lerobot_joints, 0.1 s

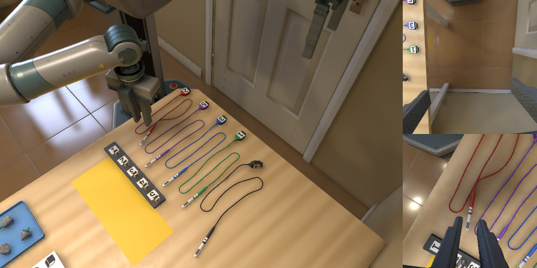R joints 64 78 -60 139 90 -97 136, 384 -383 906, 0 0 -100, 97 25 0, 24. L joints 111 4 -94 59 -71 98 -124, 690 -20 1107, 0 0 -100, 0 100 0, 128. Torso joints 646. Camera 857 -701 1604, -36 45 -82, 78 62 -1
{"right_j1.pos": 64.5, "right_j2.pos": 77.9, "right_j3.pos": -60.1, "right_j4.pos": 139.0, "right_j5.pos": 89.9, "right_j6.pos": -97.2, "right_j7.pos": 135.5, "right_grip.pos": 19, "left_j1.pos": 110.5, "left_j2.pos": 4.3, "left_j3.pos": -94.0, "left_j4.pos": 59.4, "left_j5.pos": -71.1, "left_j6.pos": 98.2, "left_j7.pos": -124.2, "left_grip.pos": 100, "t1.pos": 645.7}

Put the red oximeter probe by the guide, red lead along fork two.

{"right_j1.pos": 64.2, "right_j2.pos": 77.4, "right_j3.pos": -60.3, "right_j4.pos": 139.1, "right_j5.pos": 89.5, "right_j6.pos": -96.9, "right_j7.pos": 136.7, "right_grip.pos": 19, "left_j1.pos": 110.5, "left_j2.pos": 4.3, "left_j3.pos": -94.0, "left_j4.pos": 59.4, "left_j5.pos": -71.1, "left_j6.pos": 98.2, "left_j7.pos": -124.2, "left_grip.pos": 100, "t1.pos": 645.7}
